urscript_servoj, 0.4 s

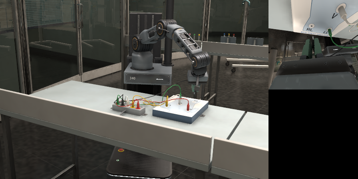R joints -33 60 57 12 88 -157, 480 321 124, -47 -5 -88, 12 -99 -1, 11. Torso joints 544. Base. Camera 2110 187 598, -95 -11 -29, -12 99 1
servoj([-0.5766, 1.0544, 0.9914, 0.2155, 1.5409, -2.7428])
rq_move(226)
set_torso([0.544])
set_base([0.000, 0.000, 0.0000])

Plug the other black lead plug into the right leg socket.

servoj([-0.5767, 1.1469, 0.9259, 0.2189, 1.5459, -2.7434])
rq_move(255)
set_base([0.000, 0.000, -0.0005])
